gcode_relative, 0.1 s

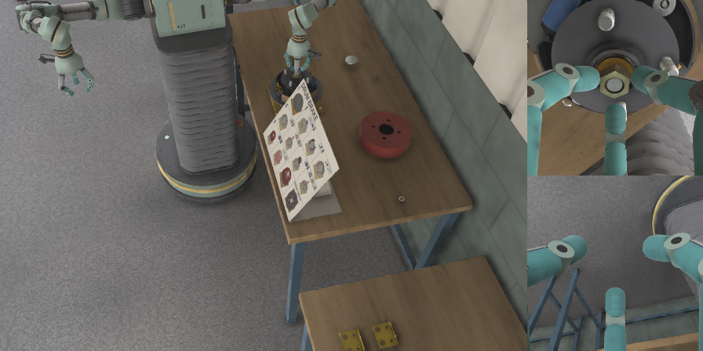R 380 -450 272, 0 0 -100, -64 77 0, 50, tips 0 -33 147, 29 16 147, -29 17 147. L 370 363 165, 0 0 -100, 92 -39 0, 30, tips 0 23 146, 20 -11 146, -20 -11 146. Base. Camera 1843 -153 1518, -59 15 -80, 25 97 0

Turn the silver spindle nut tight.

T1 G91 G1 X0.0 Y0.0 Z0.0 A0.0 B0.0 C0.0 S50.1
T2 G91 G1 X-0.3 Y0.1 Z-0.3 A0.0 B0.0 C11.9 S29.5
